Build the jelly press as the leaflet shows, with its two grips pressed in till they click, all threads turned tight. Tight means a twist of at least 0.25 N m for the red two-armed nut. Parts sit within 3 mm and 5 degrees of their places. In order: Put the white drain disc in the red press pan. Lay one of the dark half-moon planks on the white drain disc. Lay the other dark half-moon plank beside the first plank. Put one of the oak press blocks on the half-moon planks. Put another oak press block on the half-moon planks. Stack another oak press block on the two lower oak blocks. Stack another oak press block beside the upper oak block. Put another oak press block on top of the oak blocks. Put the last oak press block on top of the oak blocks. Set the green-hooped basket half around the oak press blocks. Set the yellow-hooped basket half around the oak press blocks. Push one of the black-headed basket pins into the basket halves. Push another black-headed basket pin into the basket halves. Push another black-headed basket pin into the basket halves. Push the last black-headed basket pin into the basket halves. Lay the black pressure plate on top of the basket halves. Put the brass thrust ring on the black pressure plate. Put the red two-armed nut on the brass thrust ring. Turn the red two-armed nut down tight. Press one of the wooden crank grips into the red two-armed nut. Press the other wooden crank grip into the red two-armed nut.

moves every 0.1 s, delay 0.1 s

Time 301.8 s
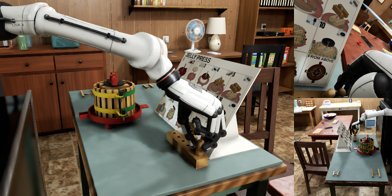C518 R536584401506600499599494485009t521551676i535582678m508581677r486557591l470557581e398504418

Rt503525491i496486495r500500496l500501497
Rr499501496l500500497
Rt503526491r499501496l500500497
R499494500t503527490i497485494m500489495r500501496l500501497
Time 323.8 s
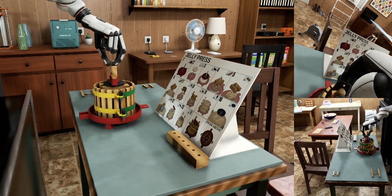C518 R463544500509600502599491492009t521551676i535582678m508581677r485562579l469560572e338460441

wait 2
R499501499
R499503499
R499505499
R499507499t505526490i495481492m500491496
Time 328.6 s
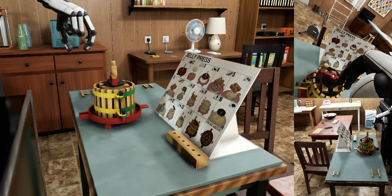C518 R433526485509600503599491492047t521532676i534600678m509601678r486557594l469555584e309458422

hold
hold
hold
hold
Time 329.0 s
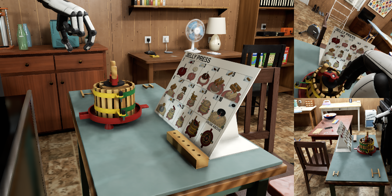C518 R433526485509600503599491492047t521532676i534600678m509601678r486557594l469555584e309458422

done
